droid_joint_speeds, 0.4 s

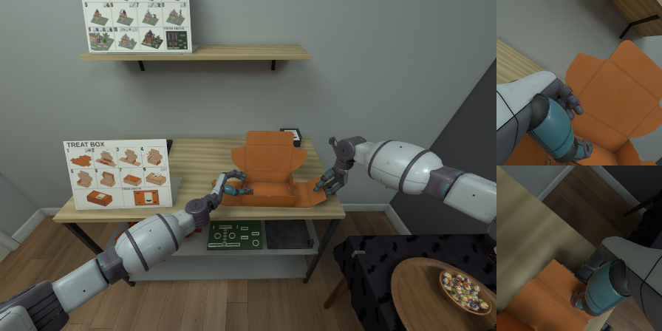R joints 74 50 -78 76 80 -76 109, 732 -337 43, -8 65 -76, 9 -75 -66, 5, tips 22 45 153, 30 70 155, 6 70 155. L joints 40 36 -57 93 -36 -13 155, 738 7 86, 33 -89 -30, -94 -30 -16, 50, tips 22 -23 153, 30 -93 155, 6 -93 155. Torso joints 557. Base. Camera 126 -1 707, 76 -1 -65, -1 -100 0

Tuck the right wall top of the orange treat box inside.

[0.08, -0.02, -0.05, 0.12, -0.17, -0.13, 0.23, 1.00, 0.000, 0.004, -0.002, 0.000, 0.003, -0.002, 0.000, -0.003, -0.002, 0.00, 0.00, 0.00, 0.00, 0.00, 0.00, 0.00, 0.51, 0.000, 0.000, 0.000, 0.000, 0.000, 0.000, 0.000, 0.000, 0.000, 0.000, 0.000, 0.000, 0.000]
